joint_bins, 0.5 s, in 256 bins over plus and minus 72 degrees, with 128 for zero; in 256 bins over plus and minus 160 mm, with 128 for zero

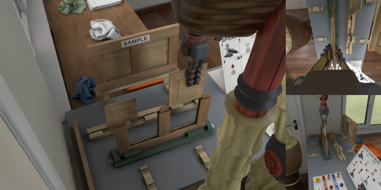R joints 3 -8 23 102 0 62 -97, 485 -23 1161, -2 0 -100, 100 6 -2, 12. Torso joints 243. Camera -162 338 1841, 67 -18 -72, -29 -95 -4

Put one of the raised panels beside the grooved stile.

128 129 129 129 128 125 128 3 128
